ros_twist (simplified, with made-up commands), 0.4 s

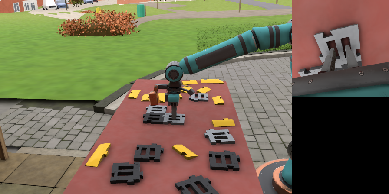R 693 80 829, 0 0 -100, -11 99 0, 25. Base. Camera 468 1278 1407, 27 -89 -37, -96 -28 -4

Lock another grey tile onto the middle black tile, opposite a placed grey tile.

twist: {linear: {x: -0.130, y: 0.072, z: 0.061}, angular: {x: 0.00, y: 0.00, z: 0.07}}
gripper: {position: 0.025}
cmd_vel: {linear: {x: 0.000, y: 0.000}, angular: {z: 0.000}}
